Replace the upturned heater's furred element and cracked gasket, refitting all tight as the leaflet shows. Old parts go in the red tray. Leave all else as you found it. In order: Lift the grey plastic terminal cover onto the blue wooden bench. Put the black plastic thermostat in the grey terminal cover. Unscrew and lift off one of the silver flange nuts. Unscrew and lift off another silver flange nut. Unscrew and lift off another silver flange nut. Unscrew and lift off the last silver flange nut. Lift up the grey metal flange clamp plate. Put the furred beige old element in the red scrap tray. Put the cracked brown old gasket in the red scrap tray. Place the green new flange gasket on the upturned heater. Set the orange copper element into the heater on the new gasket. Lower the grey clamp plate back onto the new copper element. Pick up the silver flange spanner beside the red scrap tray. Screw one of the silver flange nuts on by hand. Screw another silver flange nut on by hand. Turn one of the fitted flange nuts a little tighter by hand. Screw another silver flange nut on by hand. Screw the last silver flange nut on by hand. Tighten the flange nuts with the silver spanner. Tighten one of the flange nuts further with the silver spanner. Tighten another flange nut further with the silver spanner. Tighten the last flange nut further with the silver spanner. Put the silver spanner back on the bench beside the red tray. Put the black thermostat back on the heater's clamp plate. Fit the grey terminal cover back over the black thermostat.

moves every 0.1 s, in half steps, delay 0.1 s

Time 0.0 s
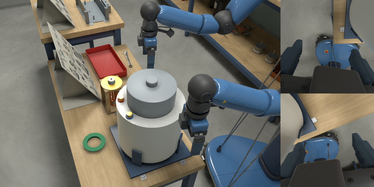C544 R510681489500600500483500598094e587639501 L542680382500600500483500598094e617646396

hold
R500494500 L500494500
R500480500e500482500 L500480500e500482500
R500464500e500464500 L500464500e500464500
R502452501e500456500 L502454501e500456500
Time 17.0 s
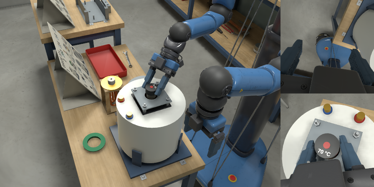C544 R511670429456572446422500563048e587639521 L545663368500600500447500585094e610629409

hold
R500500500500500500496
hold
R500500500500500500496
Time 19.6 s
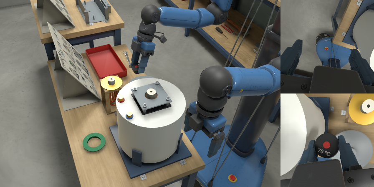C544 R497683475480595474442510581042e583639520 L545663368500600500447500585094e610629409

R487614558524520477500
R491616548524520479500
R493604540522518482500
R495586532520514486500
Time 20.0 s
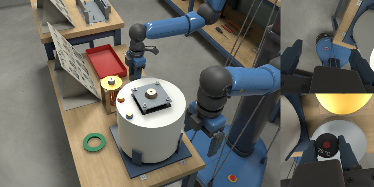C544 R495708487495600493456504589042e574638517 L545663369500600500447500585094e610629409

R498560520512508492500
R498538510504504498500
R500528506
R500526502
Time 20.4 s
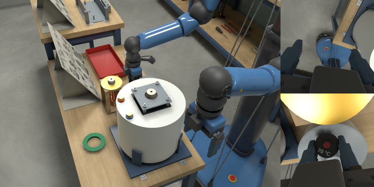C544 R494721491501600500461500592042e565636515 L545663368500600500447500585094e610629409

R500516500
hold
hold
R498500500
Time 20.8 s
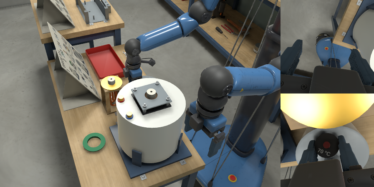C544 R494723491500600500461500592042e564635515 L546663368500600500447500585094e610629409

hold
R500500500
hold
R502500500500500500516 L500498502500502500460
L486500516498536502460
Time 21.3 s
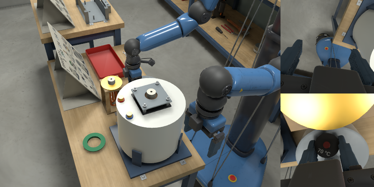C544 R493723491500600500461500592042e564635515 L545663368500600500447500585094e610629409

L467504537496580504460
R502480500 L457506549498600502500
R502456500500500500506 L455506553500604498460
R502442502 L457504553500604498460
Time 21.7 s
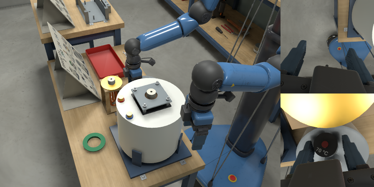C544 R494721491500600500461500592058e565636515 L539664375498600499495501600072e608629411

R502438502498498500500 L459504551500604498466
R498424502486486512500 L459504551502606498500
R494406502473470529500 L457504551502606500500
R496388506469462537500 L455504553500604500500
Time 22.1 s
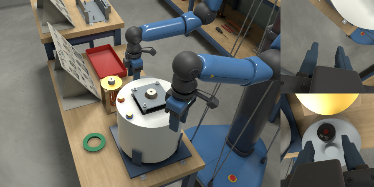C544 R494707491496600496457502590055e572637517 L530665387500600500569500572028e602626415

R496378508469462543500 L457504553500604500500
R496380506473464543500 L457502551500604502500
R494392504477468541500 L457504551500604502500
R494430502487480526500 L457506549500606500500
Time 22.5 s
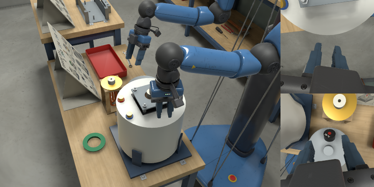C544 R493681493472591469432504573055e588639523 L520666399501600500600499500024e595623418

R498474500 L457506549500606500500
R498496500498498502500 L459506545502606502500
R498500500 L467504539502602500500
L475508531500570500500
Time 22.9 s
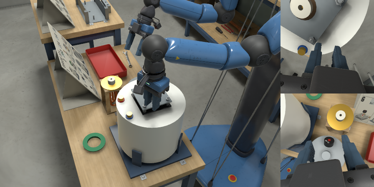C544 R492672493465585461425500567055e591639523 L510667409500600500568500427024e589618422

L481512524500532502500
L490510514500510502500
hold
L500500500
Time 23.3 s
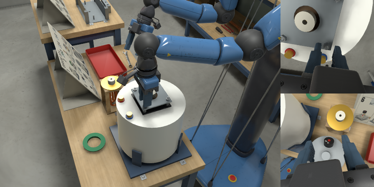C544 R492672493465585460425500567055e591639523 L506669415500600500539500408024e585616424

hold
hold
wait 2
R500500502
hold
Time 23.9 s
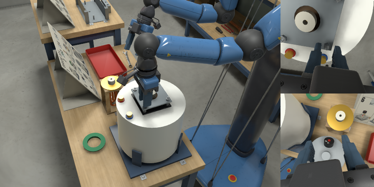C544 R492672493465585460425500567055e591639523 L506670415500600500540500408024e585616424

hold
L500518498500502500497
L498534498500504500497
L498524498
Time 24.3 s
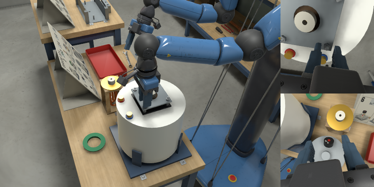C544 R492672493465585460425500567055e591639523 L506671415500600500539500408024e585616424

L498508500
L500502500
hold
L502500500500500500479
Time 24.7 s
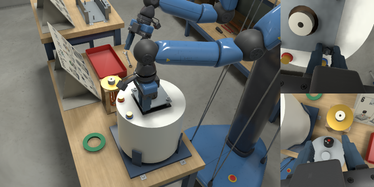C544 R492672493465585460425500567055e591639523 L505675415500600500538500408021e585615424

hold
hold
hold
hold
hold
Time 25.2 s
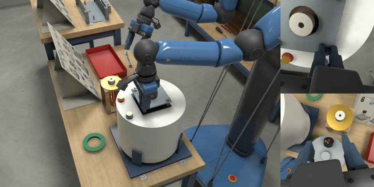C544 R492672493465585460425500567055e591639523 L505675415500600500538500407012e585615424

L502500500500454500500
L502500500500408500500
L502498500500394500500
L502498500500394500500
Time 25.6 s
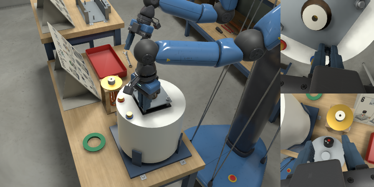C544 R492672493465585460425500567055e591639523 L505675415500600500575500433012e585616424

L502500500500392500500
L502500500500392500500
L500500500500394500500
L500500500500392498500
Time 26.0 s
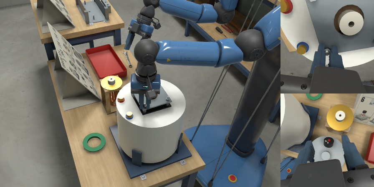C544 R492672493465585460425500567055e591639523 L505675415500600500599500510012e585616424

L500500500500392498500
L500500500500394500500
L500498498500392500500
L500498498500392500500
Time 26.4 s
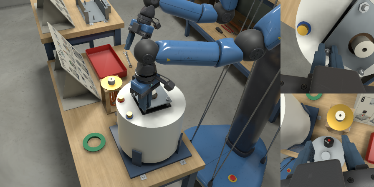C544 R492672493465585460425500567055e591639523 L506675415500600500560500580012e585615424

L500498498500392500500
L500498498500392500500
L500498498500392500500
L500498498500392500500
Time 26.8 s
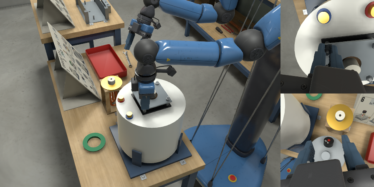C544 R492672493465585460425500567055e591639523 L506675415500600500481500598012e585616424

L500498498500392500500
L500500498500394500500
L500500498500394500500
L500500498500392500500
